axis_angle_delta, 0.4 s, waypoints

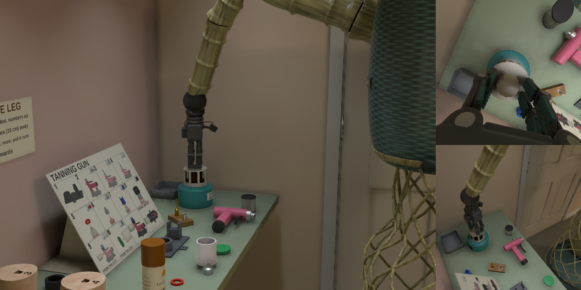R 735 -505 167, 0 0 -100, -9 100 0, 54. Camera 471 1517 658, 9 -97 -21, -100 -9 0

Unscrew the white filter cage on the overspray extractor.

position: 0.0 0.0 -0.1; rotation: 0.00 0.00 -1.00 44.8
